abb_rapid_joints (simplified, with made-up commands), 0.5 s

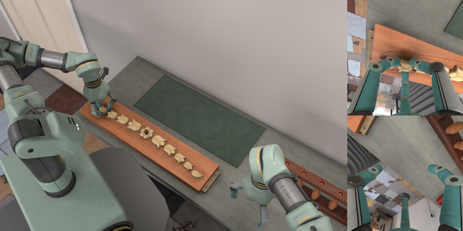R joints 107 43 -113 117 -110 88 -76, 434 -200 128, 0 0 -100, 52 -85 0, 109, tips 0 -62 146, 54 31 147, -54 31 147. L joints 76 95 -96 133 -129 89 -10, 264 439 44, 0 0 -100, 92 -40 0, 24, tips 0 20 146, 17 -10 146, -18 -10 147. Torso joints 261. Base. Camera 67 -439 1134, 29 51 -81, 82 -57 -7
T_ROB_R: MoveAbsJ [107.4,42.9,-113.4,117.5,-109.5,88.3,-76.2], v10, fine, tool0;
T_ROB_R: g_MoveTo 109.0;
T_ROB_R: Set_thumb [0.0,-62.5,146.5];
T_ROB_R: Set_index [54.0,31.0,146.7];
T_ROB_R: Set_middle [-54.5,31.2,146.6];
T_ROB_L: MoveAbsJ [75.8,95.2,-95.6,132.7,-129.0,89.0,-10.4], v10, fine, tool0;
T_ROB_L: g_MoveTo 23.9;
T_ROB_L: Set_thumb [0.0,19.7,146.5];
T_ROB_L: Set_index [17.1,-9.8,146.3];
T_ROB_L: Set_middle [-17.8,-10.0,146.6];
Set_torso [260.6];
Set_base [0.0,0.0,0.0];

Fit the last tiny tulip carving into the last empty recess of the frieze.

T_ROB_R: MoveAbsJ [107.4,42.9,-113.4,117.4,-109.5,88.3,-76.3], v10, fine, tool0;
T_ROB_R: g_MoveTo 109.4;
T_ROB_R: Set_thumb [0.0,-62.7,146.5];
T_ROB_R: Set_index [55.0,31.4,146.5];
T_ROB_R: Set_middle [-54.9,31.3,146.5];
T_ROB_L: MoveAbsJ [75.0,94.8,-96.5,132.1,-129.4,87.3,-9.6], v20, fine, tool0;
T_ROB_L: g_MoveTo 30.0;
T_ROB_L: Set_thumb [0.0,22.6,146.4];
T_ROB_L: Set_index [20.3,-12.0,146.5];
T_ROB_L: Set_middle [-20.9,-12.3,146.5];
